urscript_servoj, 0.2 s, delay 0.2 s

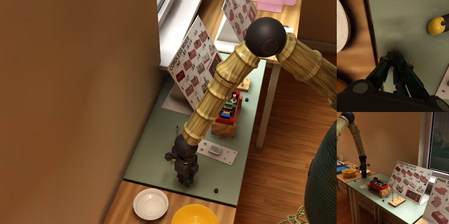R joints 135 -16 25 108 -17 -26 58, 628 98 35, 1 0 -100, -23 -97 0, 14. Torso joints 625. Base. Camera 286 888 1393, 31 -60 -74, -91 -42 -4
servoj([2.3608, -0.2801, 0.4437, 1.8868, -0.3015, -0.4532, 1.0089])
rq_move(224)
set_torso([0.625])
set_base([0.000, 0.000, 0.0000])

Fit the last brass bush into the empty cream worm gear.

servoj([2.4514, -0.2232, 0.4645, 1.9366, -0.3267, -0.4965, 1.0048])
rq_move(235)
set_base([0.000, 0.000, 0.0002])
